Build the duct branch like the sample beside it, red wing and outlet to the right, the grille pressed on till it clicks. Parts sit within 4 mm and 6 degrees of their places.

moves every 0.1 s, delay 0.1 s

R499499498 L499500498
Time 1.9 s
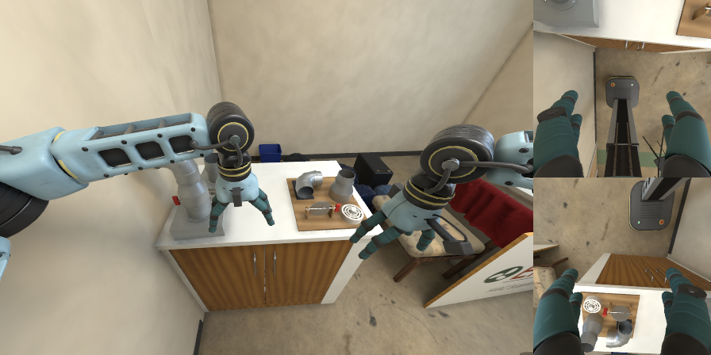C538 R566587304500600500401500486112t519434631i519566631m481566631r481434631e612514245 L486583318500600500599500514112t519566631i519434631m481434631r481566631e416535286 E492538

R501499499500496500500 L503499495500497500500
R504499501500490501500 L510498491500492500500
R511501505501481501500 L523499483500487500500
R520504510501473502500 L536504474500484500500
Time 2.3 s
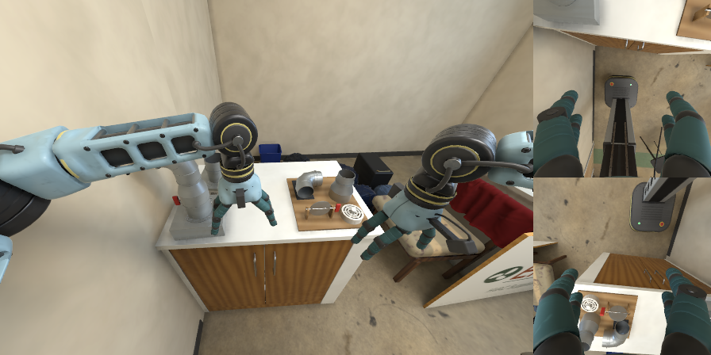C538 R568587305499600500403499476112t519434631i519566631m481566631r481434631e614516245 L489583315500600500598500521112t519566631i519434631m481434631r481566631e419534286 E492538

R532512516501466502500 L546510467500483500500
R543522522501462502500 L552516463500483500500
R550533527501461502500 L553522462500484499500
R553542529501462501500 L553526462500484499500
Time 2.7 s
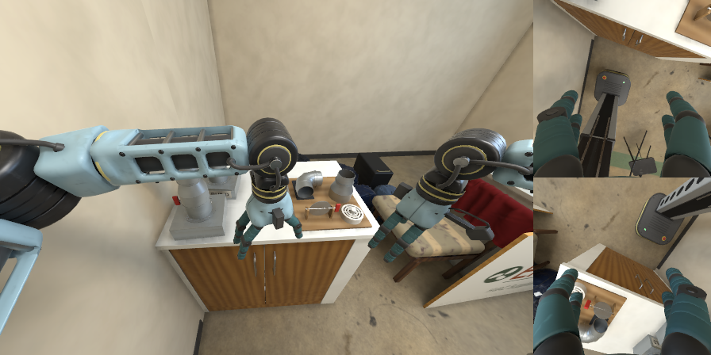C538 R578592311496600500418496443112t519434631i519566631m481566631r481434631e618523246 L504587305499600500592501538112t519566631i519434631m481434631r481566631e428533289 E492538

R553549528501463501500 L548531465500484499500
R550554526501464501500 L542534468500484499500
R543559523502465501500 L532534475500485499500
R535562518502466501500 L523529482500487499500
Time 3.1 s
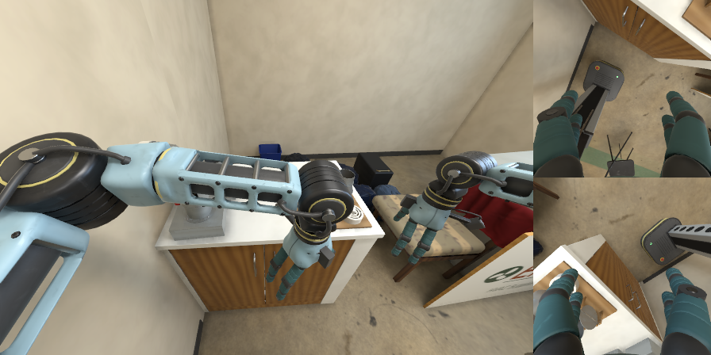C538 R596609321493600498451494413112t519434631i519566631m481566631r481434631e622534250 L520598294499600500583500555112t519566631i519434631m481434631r481566631e443534290 E492538

R525557512502470500500 L512521489500491499500
R515547507502476500500 L505511494
R508531503501484499500
R503516501
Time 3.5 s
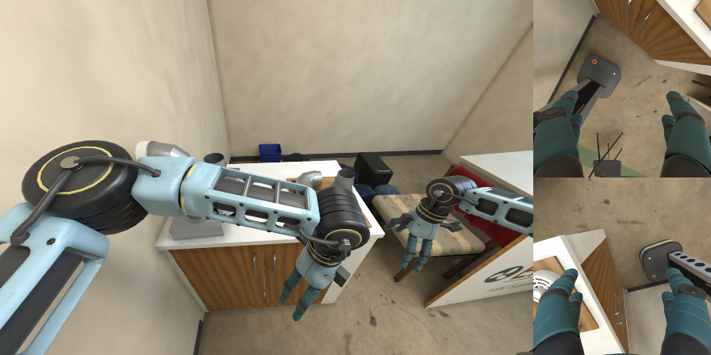C538 R605629326492600496486495401112t519434631i519566631m481566631r481434631e624550256 L525605290500600500577500564112t519566631i519434631m481434631r481566631e449537291 E492538

R501505499501497499500
hold
hold
R499499499
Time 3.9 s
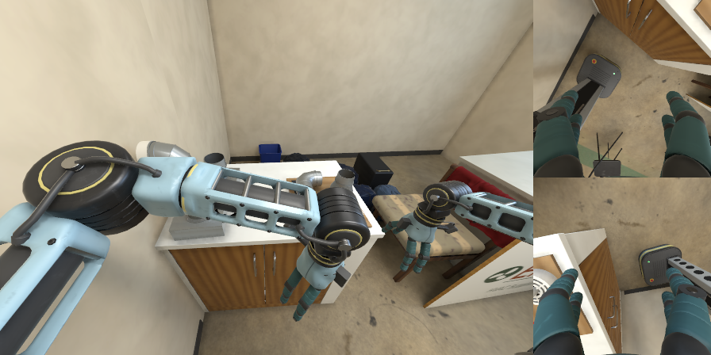C538 R605630326493600496488496401112t519434631i519566631m481566631r481434631e625551256 L525605290500600500577500564112t519566631i519434631m481434631r481566631e450537291 E492538

hold
hold
L498499498
hold
L498499498
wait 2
E503501
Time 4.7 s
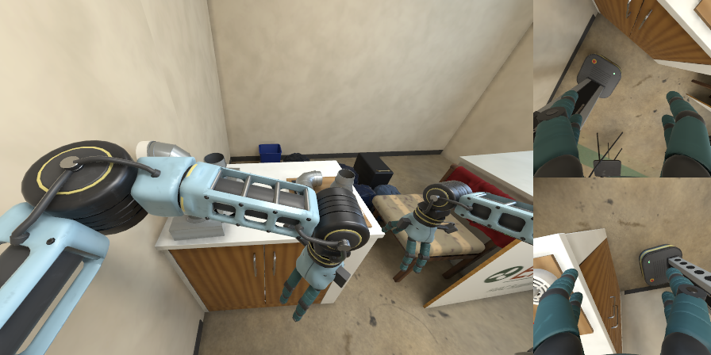C538 R605630326493600497488496401112t519434631i519566631m481566631r481434631e625551256 L525605290500600500577500564112t519566631i519434631m481434631r481566631e449537291 E492538

E521505
E551513
E585521
E610527
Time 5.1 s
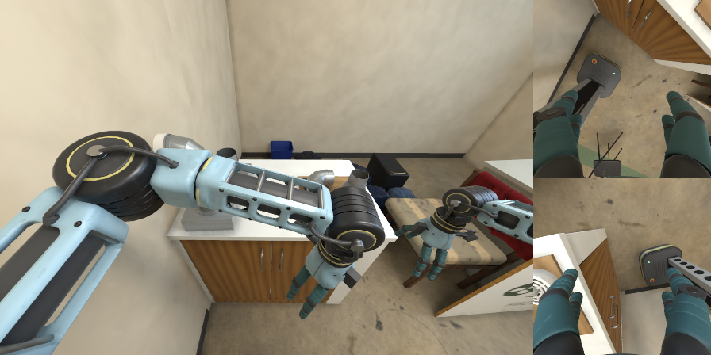C540 R615630314493600497477496403112t519434631i519566631m481566631r481434631e627551243 L532604287500600500584500555112t519566631i519434631m481434631r481566631e456536296 E498540

E620530
E610527
E582521
hold
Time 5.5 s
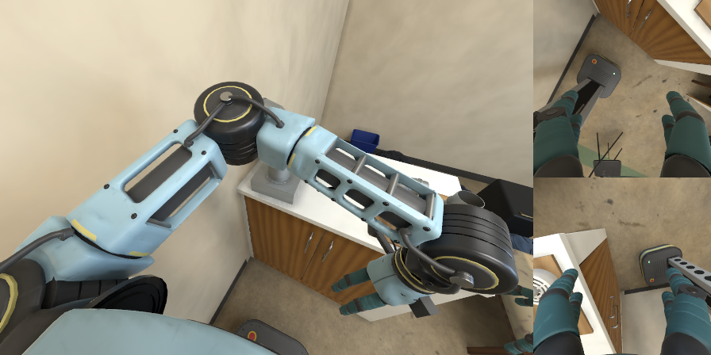C547 R642627248492600501432496427112t519434631i519566631m481566631r481434631e617548180 L556602266500600500600500506112t519566631i519434631m481434631r481566631e495534311 E528547

hold
hold
hold
hold
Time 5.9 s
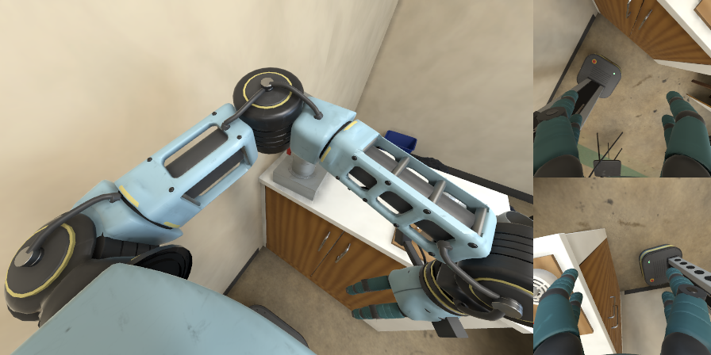C548 R643627238492600502427496432112t519434631i519566631m481566631r481434631e613548172 L558601262500600500600500499112t519566631i519434631m481434631r481566631e501533311 E532548

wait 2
R498497500 L498498500
R498492500e500495500 L498492500e501491499
R498483500e500486501 L498483500e501482499
R498474499e500476500 L498474499e501473498
R498467499e500472500 L498468499e500471499
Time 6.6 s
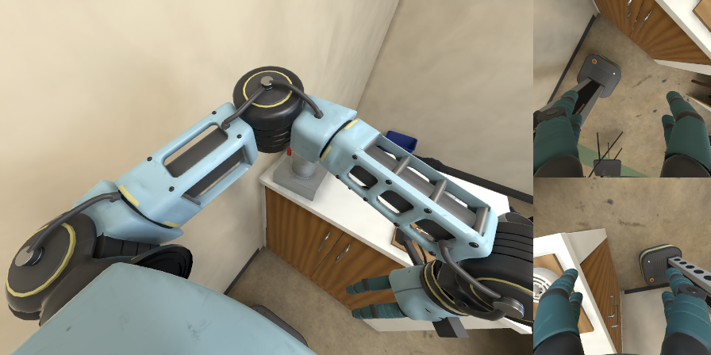C548 R643627238492600502427496432112t519434631i519566631m481566631r481434631e613547172 L558601262500600500600500499112t519566631i519434631m481434631r481566631e501532311 E532548

R498466499e500472500 L498467499e500471499
R499468499e500473500 L498469500e500473499
R499474499e500477500 L498474500e501476499
R499476499e501479501 L498477500e501477499
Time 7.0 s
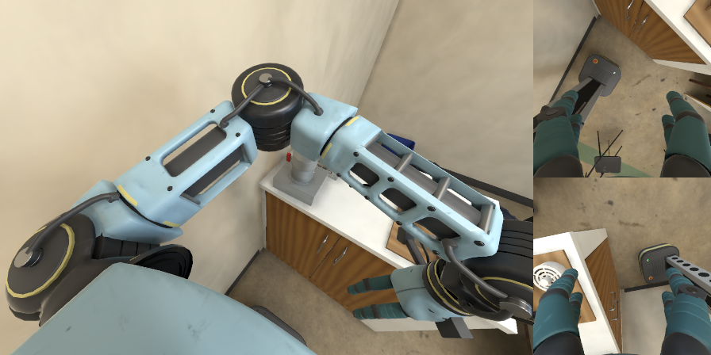C548 R643625238492600502427496432112t519434631i519566631m481566631r481434631e613547172 L558599262500600500600500499112t519566631i519434631m481434631r481566631e500532311 E532548

R498481500e501482501 L499481500e502479499
R498488500e501489501 Le502486499
hold
L498499499
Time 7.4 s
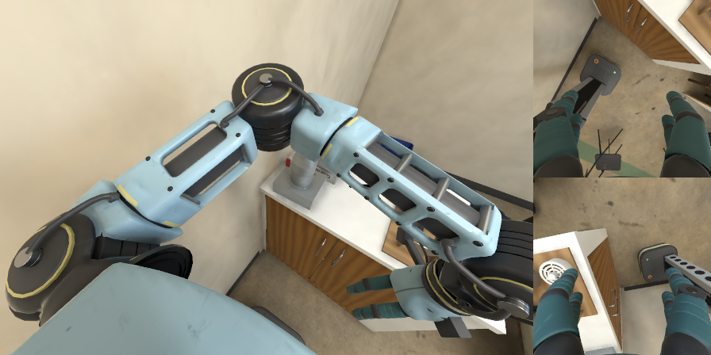C548 R643626238492600502427496432112t519434631i519566631m481566631r481434631e613547172 L558600262500600500600500499112t519566631i519434631m481434631r481566631e501532311 E532548

hold
hold
B502499497
B509495488
B518489475
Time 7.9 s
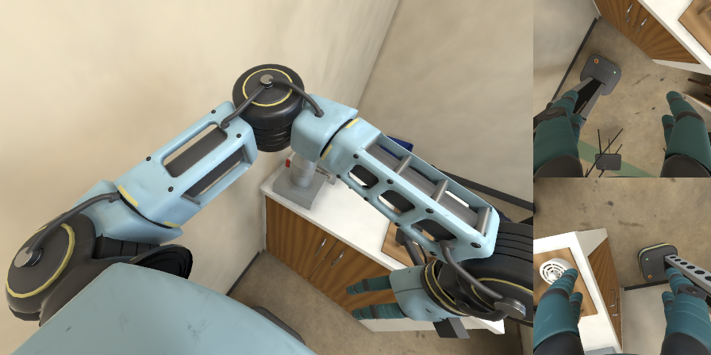C548 R643626238492600502427496432112t519434631i519566631m481566631r481434631e613548172 L558601262500600500600500499112t519566631i519434631m481434631r481566631e501532311 E532548

B528483462
B536478450
B544473441
B549470433
